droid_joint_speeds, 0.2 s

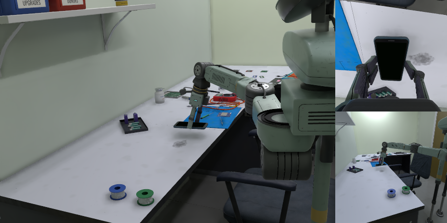R joints 90 98 -89 39 103 -83 140, 525 -677 66, 26 -9 -96, 18 98 -5, 69. Torso joints 535. Camera 352 851 589, 17 -94 -29, -98 -16 -7

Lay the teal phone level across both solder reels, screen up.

[0.10, 0.07, -0.15, 0.25, 0.22, 0.05, -0.13, 0.50, 0.002]
